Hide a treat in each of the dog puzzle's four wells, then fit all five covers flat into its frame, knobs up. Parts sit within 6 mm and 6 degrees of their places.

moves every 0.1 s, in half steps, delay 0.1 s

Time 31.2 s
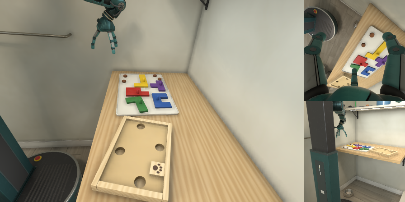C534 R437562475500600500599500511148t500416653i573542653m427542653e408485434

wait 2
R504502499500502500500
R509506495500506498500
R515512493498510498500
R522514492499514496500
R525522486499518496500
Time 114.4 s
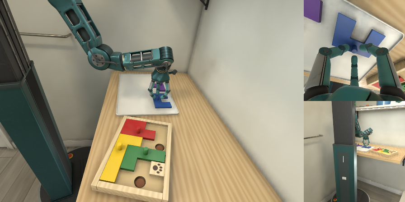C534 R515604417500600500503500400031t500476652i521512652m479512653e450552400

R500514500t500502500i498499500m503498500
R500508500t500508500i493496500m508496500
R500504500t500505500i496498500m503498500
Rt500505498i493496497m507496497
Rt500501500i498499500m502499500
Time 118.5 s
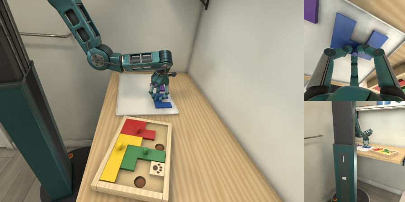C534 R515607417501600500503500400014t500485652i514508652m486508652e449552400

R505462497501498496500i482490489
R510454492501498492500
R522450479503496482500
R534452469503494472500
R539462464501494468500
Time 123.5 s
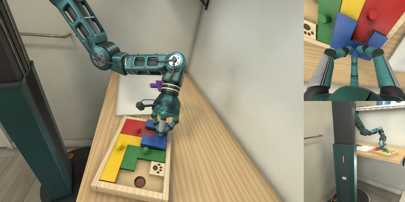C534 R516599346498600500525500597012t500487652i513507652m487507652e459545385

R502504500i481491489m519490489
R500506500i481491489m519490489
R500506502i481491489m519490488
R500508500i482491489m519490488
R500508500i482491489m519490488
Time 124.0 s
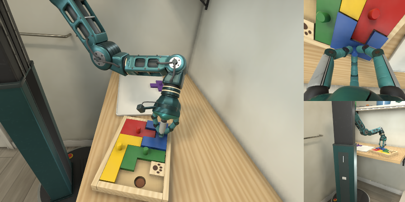C534 R516600346498600501524499597012t500487652i513507652m487507652e459545384

R500508500i481491489m519490488
R500508500i481491489m519490488
R498506502i481491489m519490488
R500504500i481491489m519490488
R500502500i481491489m519490488
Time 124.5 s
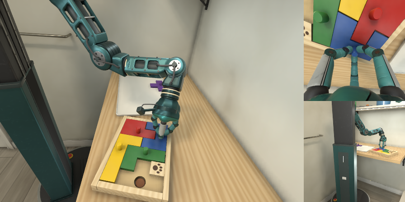C534 R516603346498600501524499597012t500487652i513507652m487507652e459545384

Ri481491489m519490488
Ri481491489m519491489
Ri481491489m519491489
R500502500t500511495i486493492m515493492
Rt500504499i495498498m505497498
Rt500499500i501500500m499500500
Rt500499500
Rt500498500i501501500m499501500
Rt500498500i502501500m498501500
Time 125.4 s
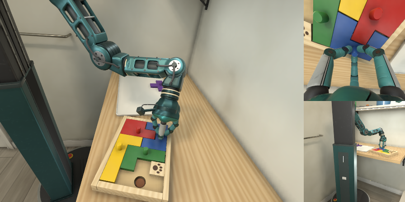C534 R516603346498600501524499597016t500485652i514508652m485508652e459545384

Rt500495500i504502500m496502500
Rt500495500i504502500m496503500
hold
Rt500498500
R500496500
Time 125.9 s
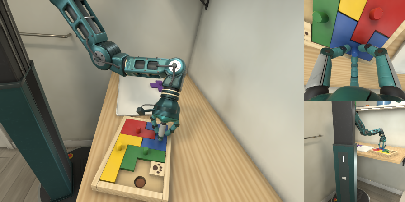C534 R516603346498600501524499597026t500479652i518511652m481511652e459545384

R500476502
R501456508500498500500
R501456541500486500500
R503468578500472500500
R503484602500464500500
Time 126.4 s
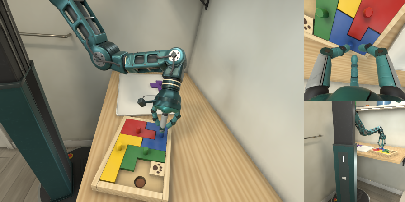C534 R516595352498600501518499598027t500479652i519511652m481511652e458546386

R505494611500462500500t500499500
R505500611500462500500
R506500609500462498500i501500500
R504500606502462498500
R504500608502462500500t500499500i501501500m499501500
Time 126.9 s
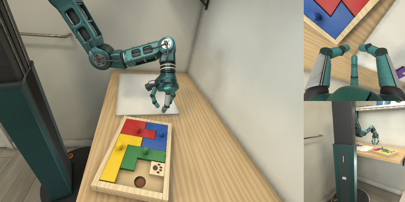C534 R518594380499600500483500599028t500478652i519511652m481511652e452551398

R506500609500462500500
R506500609500462500500t500499500i501501500
R505500611502460498500
R506500609502460498500t500499500
R506500609502462500500
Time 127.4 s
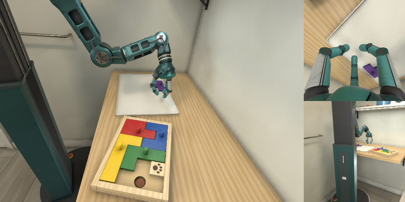C534 R519594409499600499450500586030t500477652i520512652m480512652e449552408

R506500609502462500500m499500500
R506500609502462498500
R506500609502462498500
R506500609500462498500
R506500609500462500500
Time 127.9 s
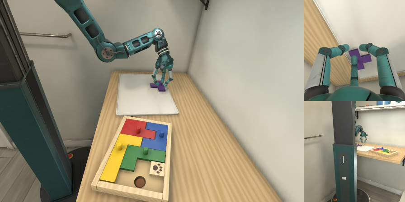C534 R520594438500600500423500564031t500476652i520512652m479512652e449550418

R504506604502464500500
R504516594502468498500
R503528563502478498500
R502534533502488500500
R500524510
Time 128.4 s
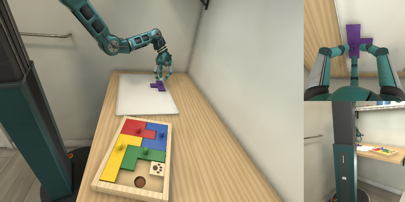C534 R521598461500600499409500541031t500476652i521512652m479512652e452546429

hold
R498500498500500498500
R500500500
hold
hold
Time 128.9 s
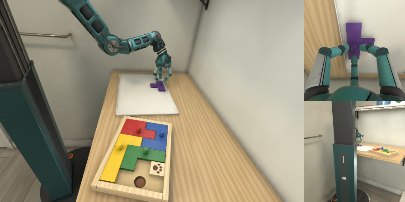C534 R521600461501600500408501540031t500476652i521512652m479512652e452546429

R502510500
R504520501
R502524498
R502524498
R500520500
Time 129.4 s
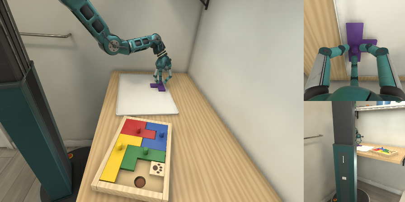C534 R522604461501600500408501540031t500476652i521512652m479512652e452545429

R500514500t500502500i498499500m502499500
R500508500t500508500i493496500m507496500
R500506500i495497500m506497500
Rt500504498i494497497m506496497
Rt500501500i499499500m502499500
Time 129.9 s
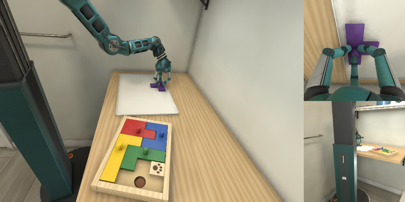C534 R522607461501600500408501540019t500483652i516509652m484509653e452545429

Rt500504500i497498500m504498500
R500498500t500502501i499499501m502499501
R498486500i497498500m504498500
R498472498t500504498i495497497m505497497
R499458494500502500500t500510495i488493493m512493493
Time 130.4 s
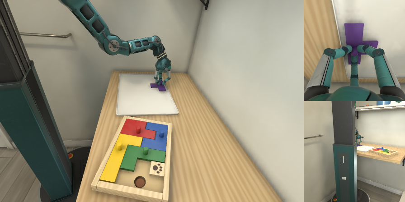C534 R522605462501600500408501540016t500484653i514508653m486508653e452545429

R497448481500506500500t500515492i482489488m518489488
R492444454500514500500
R489446425500524502500i483490490
R486460404500532502500
R486474394500536500500
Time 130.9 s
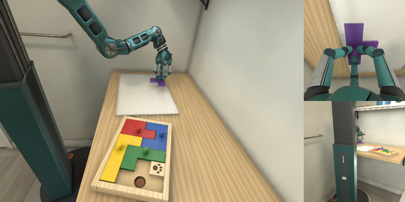C534 R520592450501600500414500552012t500486652i513507651m488507652e450548425

R482490391500536502500
R482496391500536502500
R484498392498536502500
R484500392498536500500
R484500392500536500500
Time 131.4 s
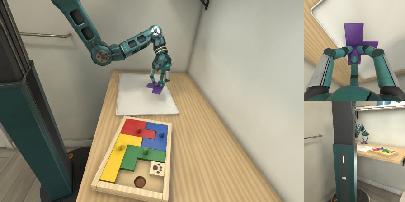C534 R516590421501600500436500577012t500485652i513507651m488507652e446553414

R482500391500536502500
R484500392498536502500
R484502392498536502500
R484500392498536500500
R484498394498536500500
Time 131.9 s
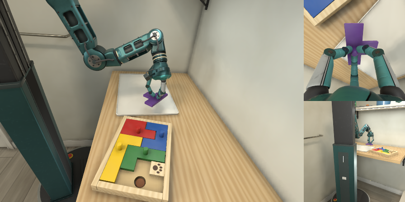C534 R511590393500600501464499593012t500485652i513507651m488507652e443555404

R482500393500536500500
R482500391500536500500
R484500392498536500500
R484498392498536502500
R484500392498536502500
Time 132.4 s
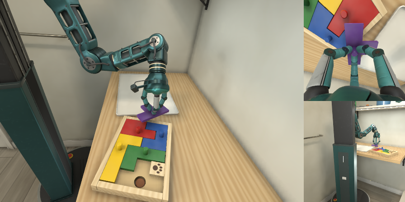C534 R507590364501600501497499600012t500485652i513507651m488507652e445554395

R484500392500536500500
R482500393500536500500
R482498393498536500500
R484498392498536500500
R484498392498536500500
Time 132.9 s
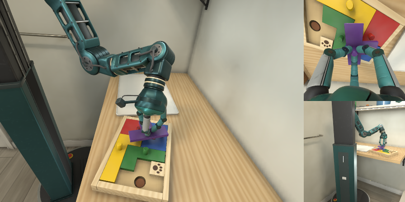C534 R503590335500600501530499596012t500485652i513507651m488507652e450550382

R484498392498536502500
R484502394500534502500
R485512400500532500500
R486524414498530500500
R491536448498518500500
